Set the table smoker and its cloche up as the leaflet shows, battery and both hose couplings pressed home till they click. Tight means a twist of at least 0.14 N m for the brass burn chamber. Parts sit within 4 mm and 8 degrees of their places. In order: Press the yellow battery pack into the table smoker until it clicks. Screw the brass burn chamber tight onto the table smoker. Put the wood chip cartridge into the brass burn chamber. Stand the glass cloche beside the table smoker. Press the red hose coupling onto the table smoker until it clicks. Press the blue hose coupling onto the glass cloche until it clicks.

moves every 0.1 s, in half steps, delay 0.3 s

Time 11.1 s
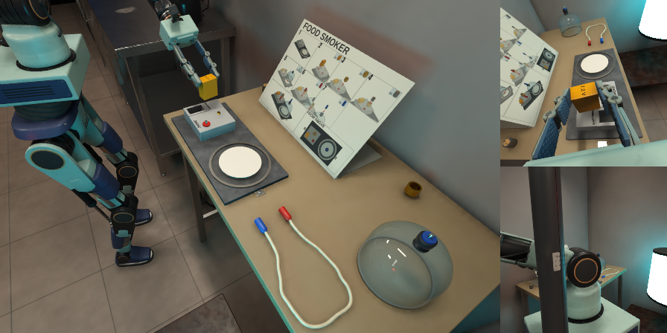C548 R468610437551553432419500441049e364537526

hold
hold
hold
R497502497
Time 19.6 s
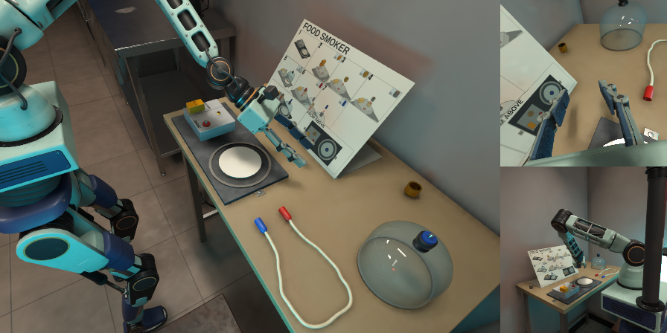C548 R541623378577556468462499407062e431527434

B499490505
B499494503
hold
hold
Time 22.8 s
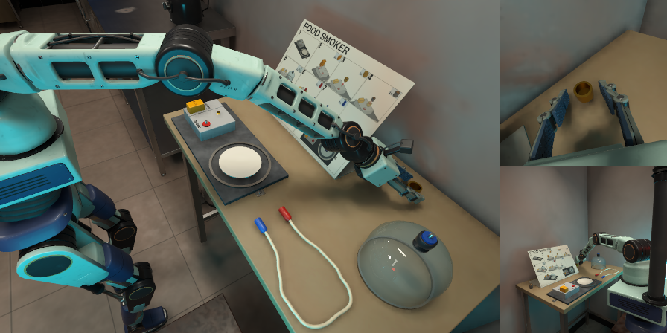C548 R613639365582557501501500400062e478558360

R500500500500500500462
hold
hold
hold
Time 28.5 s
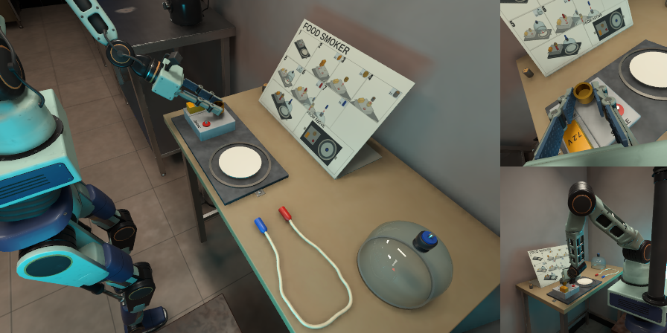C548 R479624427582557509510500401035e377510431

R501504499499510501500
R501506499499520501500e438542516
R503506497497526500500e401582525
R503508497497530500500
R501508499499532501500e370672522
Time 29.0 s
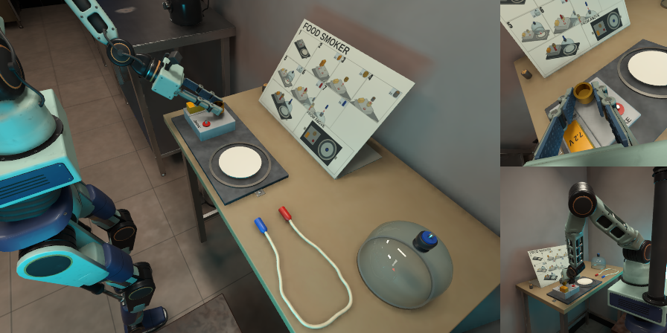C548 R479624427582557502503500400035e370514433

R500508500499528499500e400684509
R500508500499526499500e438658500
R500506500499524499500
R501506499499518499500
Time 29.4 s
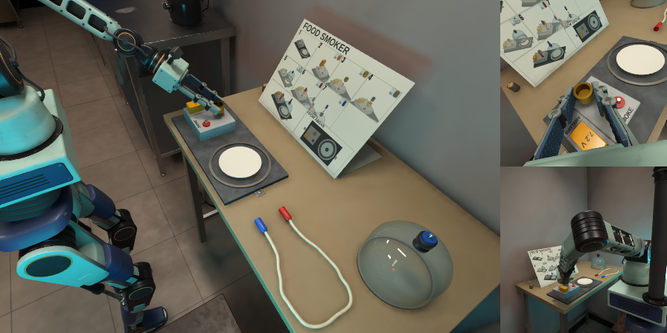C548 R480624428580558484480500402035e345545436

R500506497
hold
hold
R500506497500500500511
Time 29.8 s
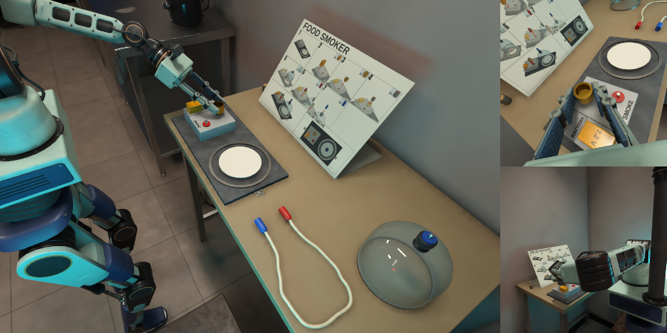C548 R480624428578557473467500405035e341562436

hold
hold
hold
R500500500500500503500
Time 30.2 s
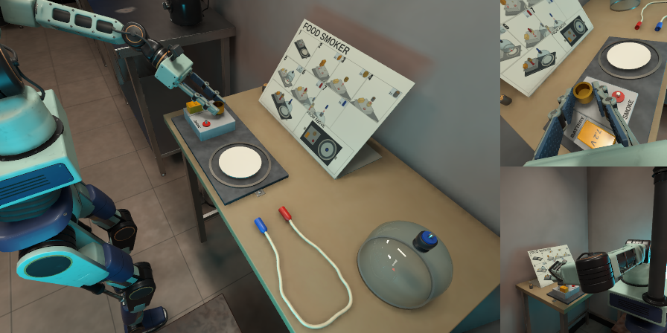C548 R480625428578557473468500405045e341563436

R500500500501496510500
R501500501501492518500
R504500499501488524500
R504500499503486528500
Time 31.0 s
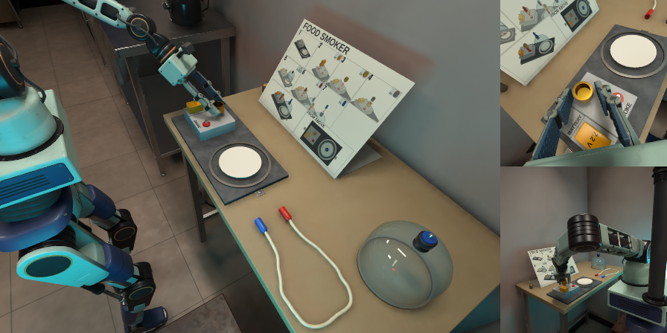C548 R480625428565574482479495402046e359530438

R504498499503486531500e605410450
R503498500503486531500
R503498500503484531500e597442447
R503498497504484533500
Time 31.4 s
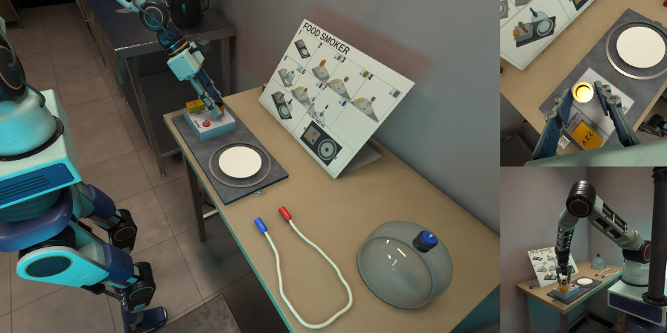C548 R481625427547588490492493401046e382506429

R503496497504486533500e585466450
R504498499503484531500e588474450
R504500499503484531500
R503498497504486530500
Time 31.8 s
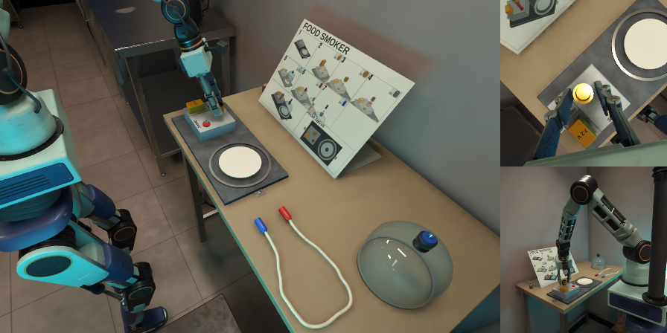C548 R481624427526597496505494400046e401496418

R501496499503488525500
R501496499503492520500e557498458
R500500500501496510500
hold
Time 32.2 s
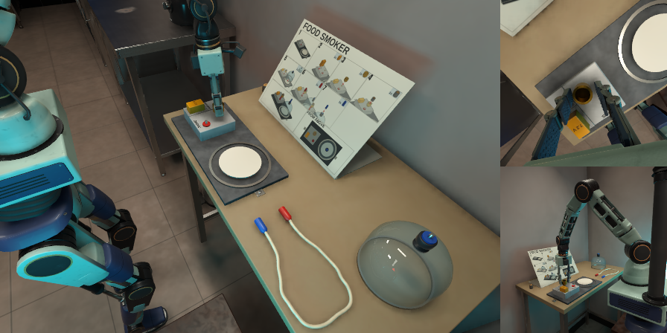C548 R482624427505600499517498401046e418493408

hold
hold
R499502501e506498494
R496504501e507498493
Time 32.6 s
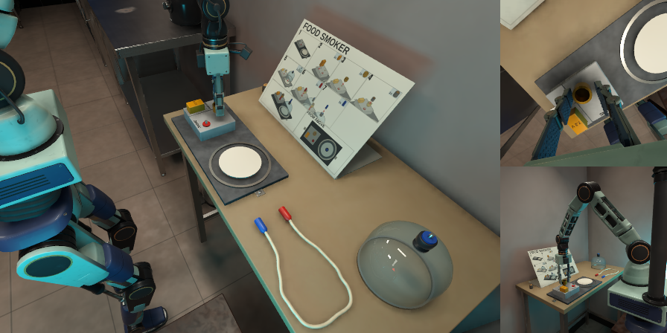C548 R482624427500600500519499402046e422493405

Re503498497
R499502501
hold
hold
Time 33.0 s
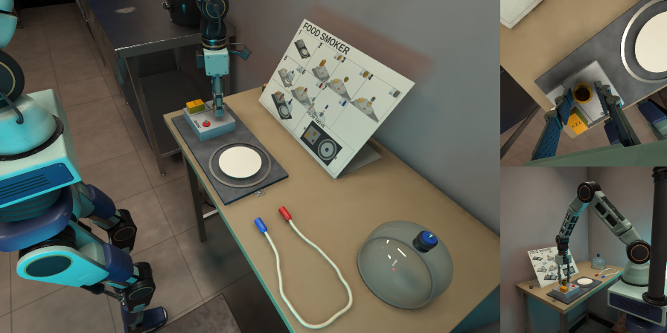C548 R481625427500600500519499402046e423493404

R500500500500500500478
hold
hold
hold
hold
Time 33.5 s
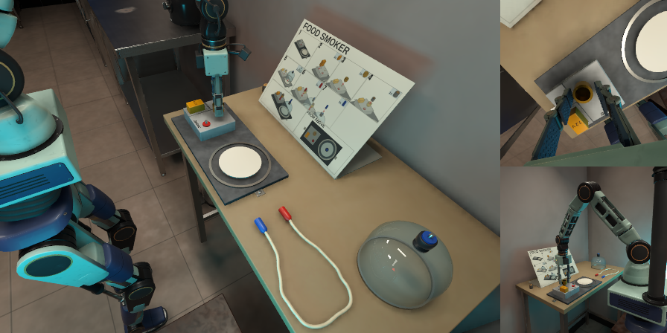C548 R481625427500600500519500402040e423493404

hold
R501498499500506500500
R501500499500536500500e501500496
R501500499500568500500
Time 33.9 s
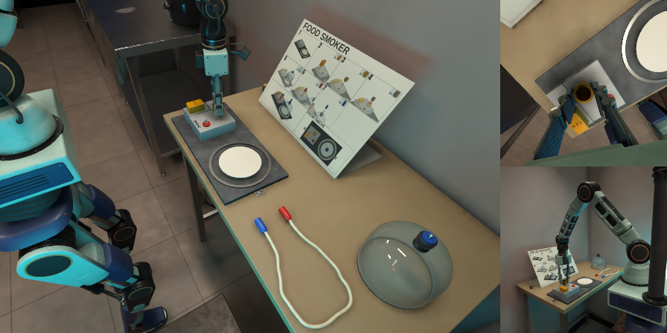C548 R481625428500600500519500402035e423493404

R501500499500590500500
R500500497500602500500
R500500497500606500500
R500500497500608500500e477514534
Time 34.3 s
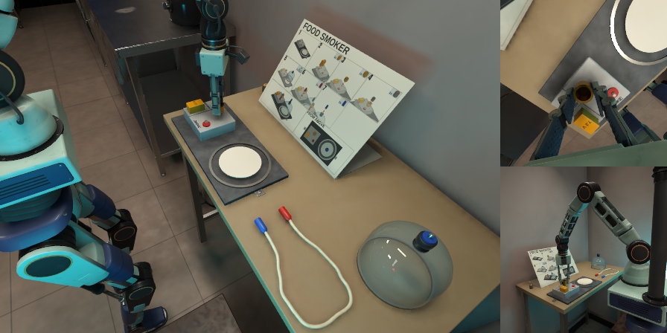C548 R481625428500600500475500403035e422494405

R500500497500608500500
R499500496499604499500
R499500496499606499500e474518534
R499500496499608499500
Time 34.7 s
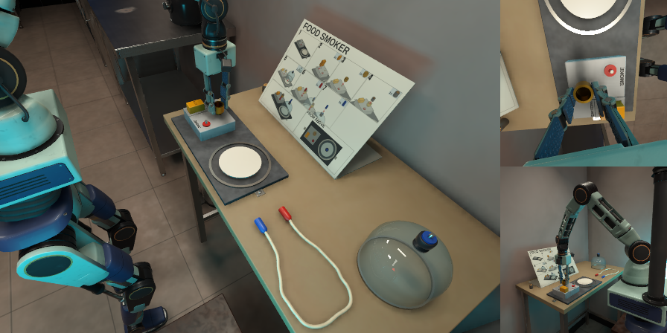C548 R481625428500600500412500452035e418496412

R496500496499608499500e474522537
R496500496500606500500
R496500496500606500500e476526535
R496500496499606501500
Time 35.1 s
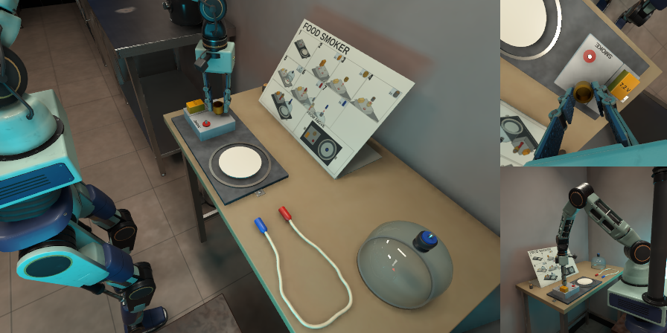C548 R482625428500600500404500529035e413500419

R494500497499606501500
R494500497499606501500e479530532
R494500497499608501500
R493500499499606501500e480534531
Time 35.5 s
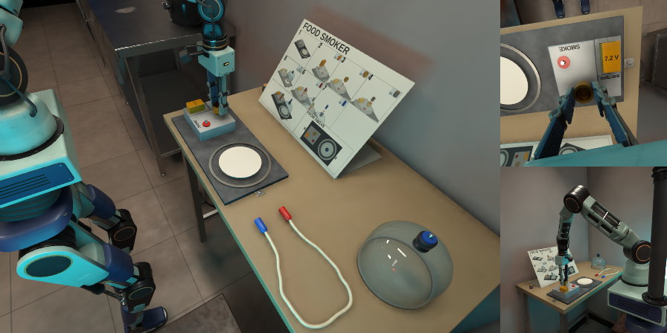C548 R482625428501600500454500589035e409505425

R493500499500606503500
R493500499501608501500e483536528
R493500499500604500500
R494500500500606500500
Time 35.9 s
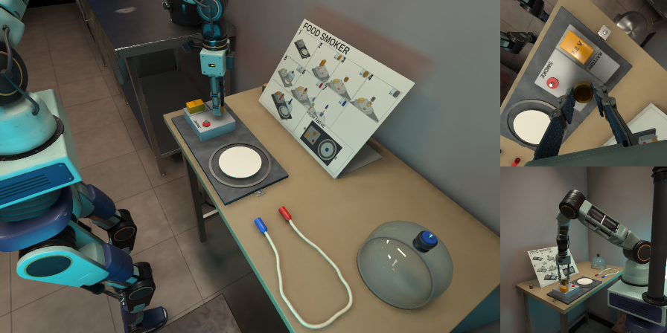C548 R482625427501600500534500594035e405512431

R493502501500606500500e486534523
R493502501500606500500
R493502501500608500500e486534520
R494502500500604500500
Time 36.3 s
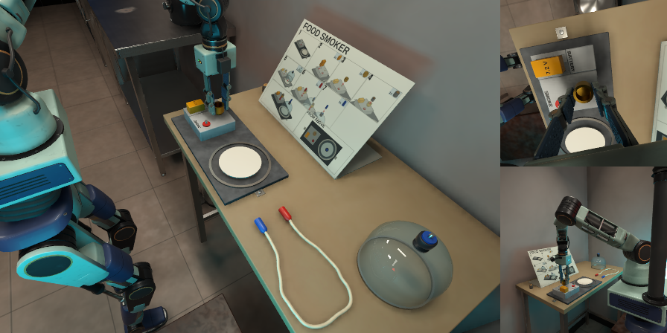C548 R482625427501600499591500542035e402519437

R496502501500606500500e489532517
R496502501500608500500
R496502501501606499500e487532515
R496502501501604499500
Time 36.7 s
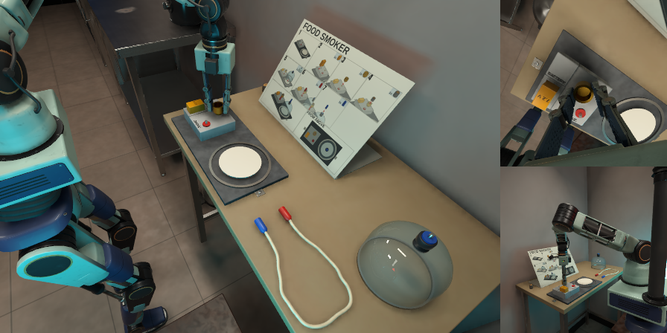C548 R482625427500600499593500463035e399526440

R496502501500596500500e491530511
R497502500499584501500e491540514
R497502500499550501500
R497502500499516501500
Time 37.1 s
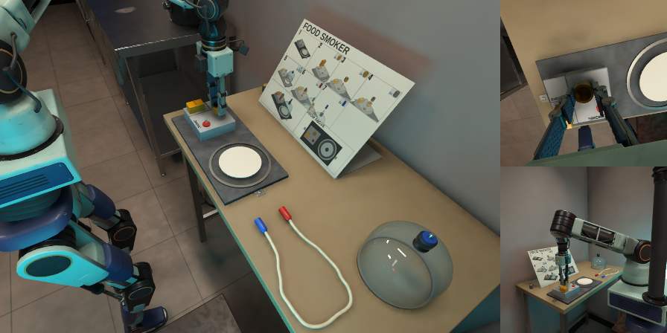C548 R482625427501600500540500409035e398532443

hold
hold
R497502500499500501511
hold
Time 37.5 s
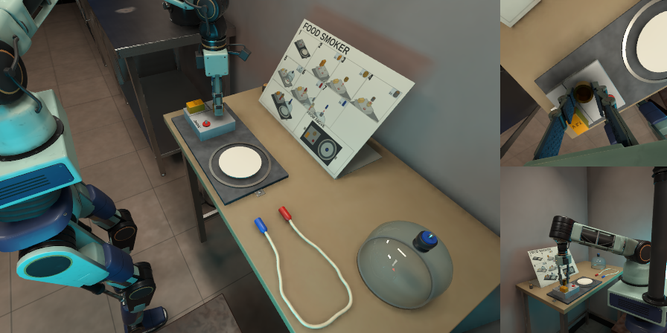C548 R482625428501600500519500402035e397536444

hold
R500500500500498500500
R500500500500492500500
R500500500500464500500e501496499
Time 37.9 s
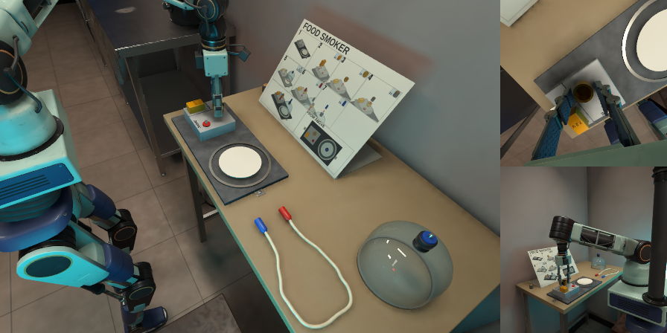C548 R481625428500600499519499402046e397536444

R501500501500432500500
R501500501500408500500e504480493
R501498501500398500500
R501498501500396500500e507474490
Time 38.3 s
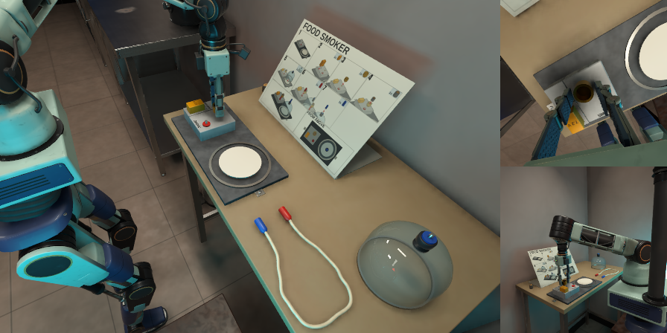C548 R481625428500600499544499410046e397534444

R500500500500394500500
R500500500500392500500e510474487
R500500500500392500500
R500500500500394500500e509474486
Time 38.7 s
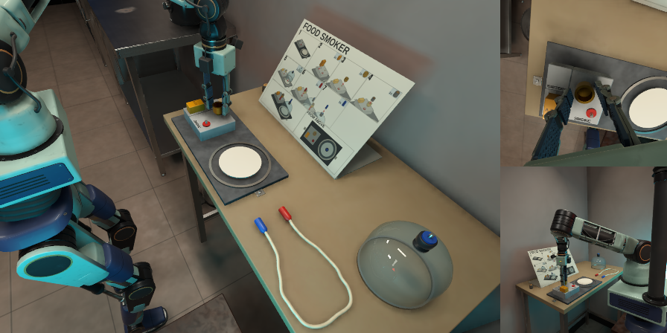C548 R482625428501600500595499467046e399528442

R500500500499396501500
R500498500500396500500e511470483
R500498500500394500500
R499500499500394500500e514470480
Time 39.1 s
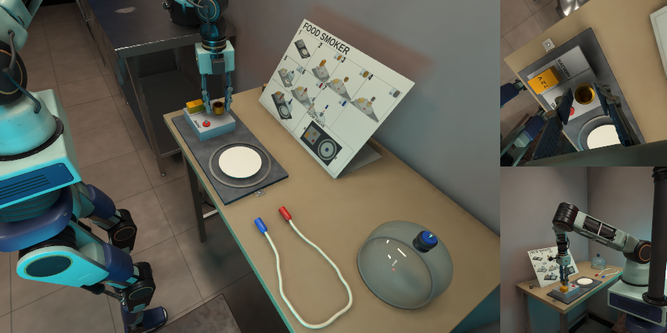C548 R481625428500600499588500547046e401522438

R501500501500396500500
R501500501500394500500
R500498500499396501500e516472476
R501498499499394501500
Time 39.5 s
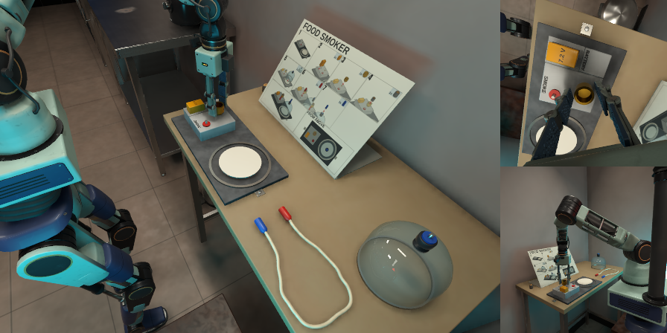C548 R481625428500600500528500596046e403515434

R500500500500394500500e516472476
R500500500500394500500
R500500500500396500500e516474473
R500500500500394500500
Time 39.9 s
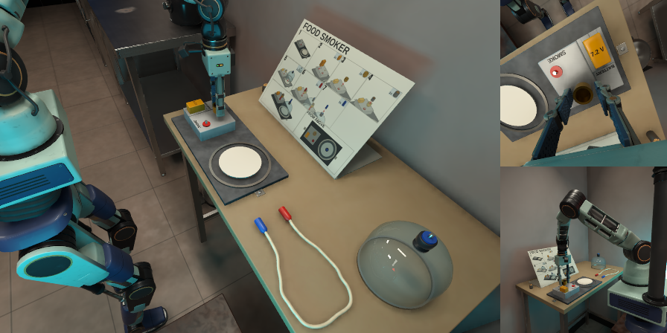C548 R482625428500600499449500586046e407508428

R501498499500394500500
R501498499500392500500e520476469
R500500500500394500500
R499500501500396500500
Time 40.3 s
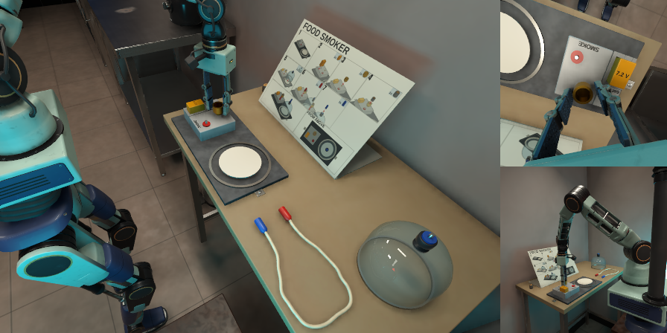C548 R481625428500600499403500525046e411502421

R501498499500396500500e520482472
R501500499500396500500
R500500500500392500500
R500498500500394500500e519486470
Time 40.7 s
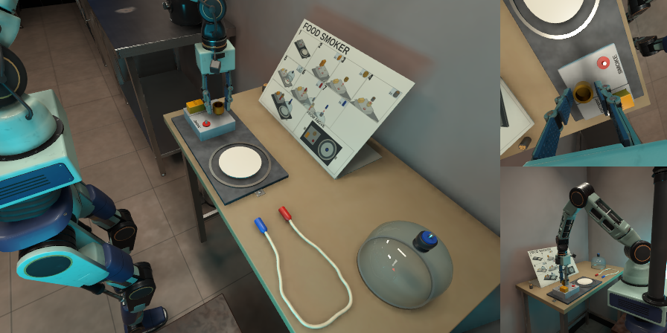C548 R482625428500600500415500447046e416498415

R500500500500396500500
R499502501500404500500e531484458
R501500499500418500500e539482445
R501498499500450500500
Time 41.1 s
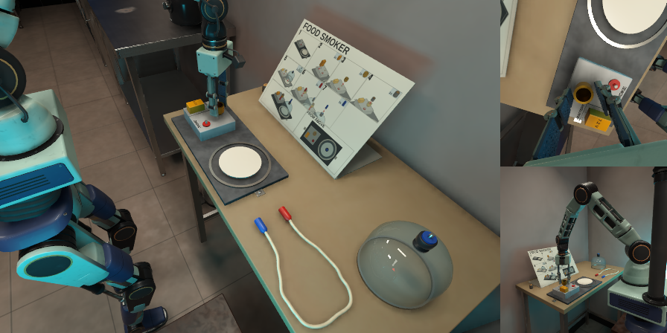C548 R481625428500600500480500402046e420495408

hold
hold
hold
R501500499
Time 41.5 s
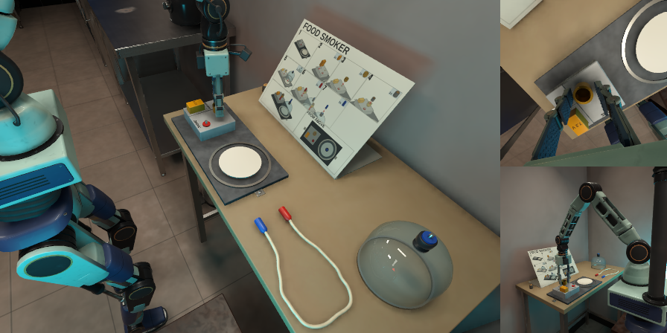C548 R481625428500600500520499402046e425493401

hold
R500500500500500500478
hold
hold
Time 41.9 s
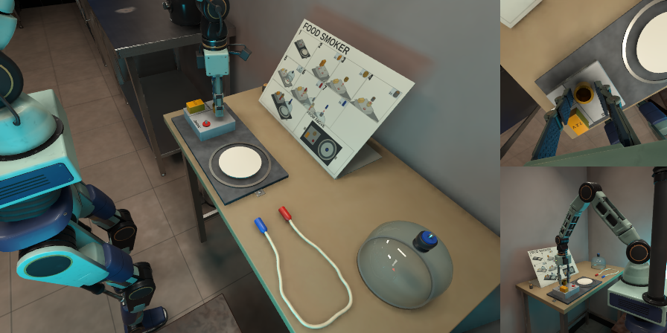C548 R482625428500600500519500402046e426493401

hold
hold
hold
R500500500500520500500e506498492
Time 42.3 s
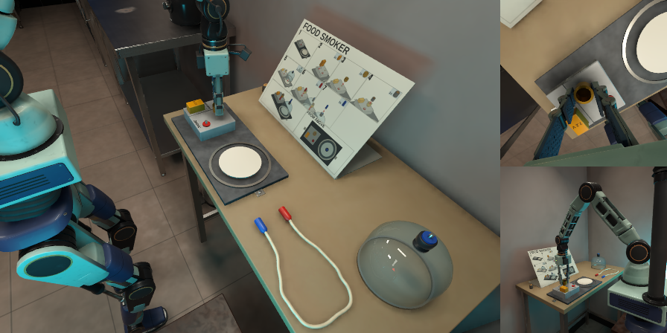C548 R482625428500600500519500402035e425493401

R500500500500554500500
R500500500500582500500
R500500500500596500500
R500500500500602500500
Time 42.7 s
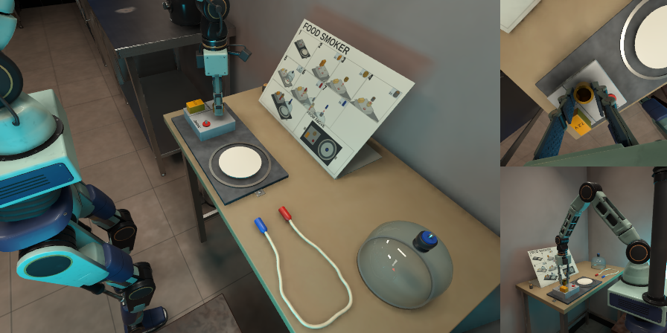C548 R482625428500600500500500400035e426493401

R500500500500606500500
R500500500500606500500
R499500501500608500500e474512534
R499500501500606500500
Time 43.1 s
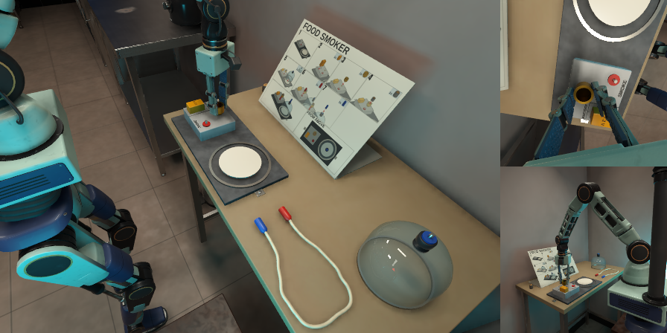C548 R482625428500600499431499427035e422494406

R499500501499606499500
R499500501499604499500e476516532
R499500501500602500500
R499500501501606499500e476520535
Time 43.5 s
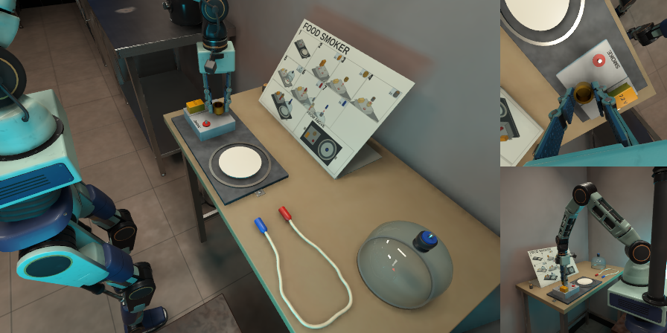C548 R482625428500600499400500501035e418497413

R499500501500604497500
R499500501499604499500
R499500501500606500500
R499500501500604500500e479528532
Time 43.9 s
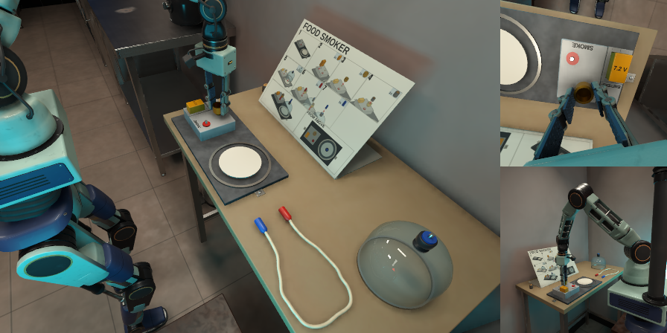C548 R482625428500600500431500572035e413501420

R499500501500606500500
R499500501500608500500
R499500501500606500500e480532531
R499502501500604500500
